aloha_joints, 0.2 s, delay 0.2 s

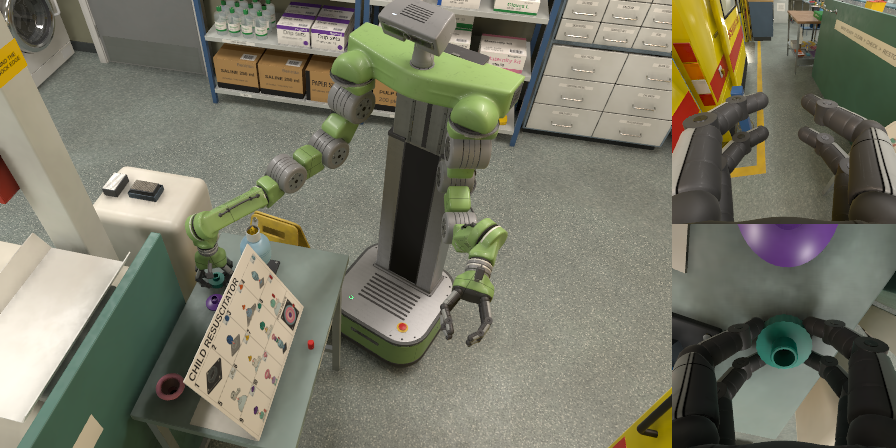R joints 12 35 42 17 38 -116 71, 644 -319 21, 0 0 -100, 72 -70 0, 33, tips 19 -25 146, 18 25 146, -18 25 146, -18 -24 146. L joints 35 -19 78 82 44 -81 100, 587 443 355, 93 24 -27, 25 -97 0, 29, tips 19 23 146, 18 -22 146, -18 -23 146, -18 23 147. Torso joints 602. Base. Camera 1248 571 1392, -55 -39 -74, -58 81 0
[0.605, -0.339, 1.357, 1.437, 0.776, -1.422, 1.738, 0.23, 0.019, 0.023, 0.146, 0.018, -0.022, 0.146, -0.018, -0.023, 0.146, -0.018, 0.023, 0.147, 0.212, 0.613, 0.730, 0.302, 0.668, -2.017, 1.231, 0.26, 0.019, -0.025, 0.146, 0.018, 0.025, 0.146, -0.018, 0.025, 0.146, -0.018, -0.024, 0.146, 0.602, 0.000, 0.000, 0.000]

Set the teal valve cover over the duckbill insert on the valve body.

[0.604, -0.339, 1.357, 1.436, 0.774, -1.422, 1.738, 0.24, 0.019, 0.022, 0.146, 0.018, -0.022, 0.146, -0.018, -0.024, 0.146, -0.018, 0.023, 0.147, 0.213, 0.620, 0.828, 0.262, 0.724, -2.116, 1.285, 0.15, 0.019, -0.012, 0.142, 0.018, 0.006, 0.140, -0.018, 0.005, 0.140, -0.018, -0.006, 0.140, 0.602, 0.000, 0.000, 0.000]
